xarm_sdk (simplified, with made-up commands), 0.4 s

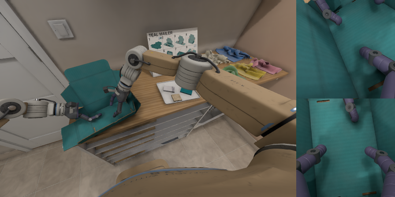R 443 74 43, -8 54 -83, 99 16 0, 64, tips 0 -40 146, 0 40 147. L 478 153 24, 13 -85 -51, -94 6 -34, 49, tips 0 31 144, 0 -35 147. Base. Camera 99 -19 481, 63 -19 -76, -28 -96 0
right.set_servo_cartesian([443.1, 74.2, 42.8, 179.8, -33.4, 99.0])
right.set_gripper_position(430)
right.move_thumb(0.0, -40.3, 146.2)
right.move_index(0.0, 40.1, 146.9)
left.set_servo_cartesian([477.6, 152.5, 24.5, -146.7, -52.0, -121.0])
left.set_gripper_position(334)
left.move_thumb(0.0, 30.9, 144.0)
left.move_index(0.0, -35.1, 146.7)
base.move(0.0, 0.0, 0.0)

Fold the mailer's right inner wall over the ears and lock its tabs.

right.set_servo_cartesian([439.8, 77.2, 8.5, 179.8, -30.0, 98.1])
right.set_gripper_position(322)
right.move_thumb(0.0, -31.0, 145.1)
right.move_index(0.0, 27.0, 145.6)
left.set_servo_cartesian([471.0, 150.8, 9.4, -150.8, -47.7, -119.3])
left.set_gripper_position(608)
left.move_thumb(0.0, 72.9, 142.0)
left.move_index(0.0, -33.4, 146.6)
base.move(-0.1, 0.0, 0.0)
